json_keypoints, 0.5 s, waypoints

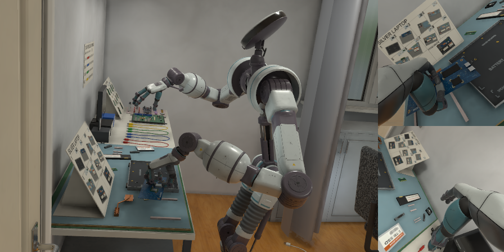R 566 -374 277, 38 -12 -92, 81 52 27, 119, tips 21 -14 152, 33 129 154, 9 130 155. L 526 324 75, -1 0 -100, -98 19 1, 11, tips 25 -37 133, 26 -80 135, 9 -56 78. Base. Camera 702 1826 751, -18 -95 -25, -98 15 11
{"right": {"points": [520.5, -360.0, 386.6, 509.8, -410.0, 257.7, 622.7, -338.3, 295.4], "thumb": [21.4, -13.7, 151.9], "index": [33.4, 129.4, 153.7], "middle": [9.0, 130.2, 154.5]}, "left": {"points": [527.2, 323.7, 195.0, 511.3, 326.7, 75.1, 541.3, 320.7, 74.9], "thumb": [24.6, -37.0, 133.1], "index": [26.3, -79.6, 134.9], "middle": [8.7, -56.4, 78.3]}, "base": [0.0, 0.0, 0.000]}

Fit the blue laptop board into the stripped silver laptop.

{"right": {"points": [520.7, -360.8, 386.5, 510.2, -410.6, 257.5, 623.0, -338.7, 295.4], "thumb": [21.2, -13.5, 151.9], "middle": [8.4, 130.2, 154.5]}, "left": {"points": [564.9, 124.1, 194.6, 553.5, 123.5, 74.7, 573.5, 122.2, 74.5], "thumb": [26.3, -52.8, 125.7], "index": [29.1, -63.8, 127.3], "middle": [8.7, -56.4, 78.2]}, "base": [0.1, -0.1, 0.000]}
